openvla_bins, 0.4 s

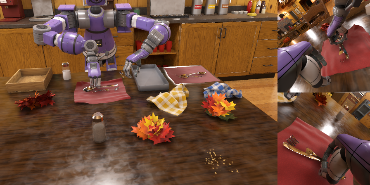R -218 -23 1162, 1 90 44, 20 43 -88, 0, tips 18 37 106, 20 52 108, 6 44 66, -10 42 59. L -36 -94 1124, -12 92 37, 86 -9 51, 31, tips 15 -23 124, 21 -69 125, 4 -70 125, -13 -70 122. Base. Camera 1258, 0 -90 -44

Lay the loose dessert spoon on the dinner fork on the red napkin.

128 132 130 128 136 132 1 128 128 128 128 128 128 128 128 128 128 128 128 128 128 128 128 128 128 83 128 128 128 128 128 128 128 128 128 128 128 128 128 128 128
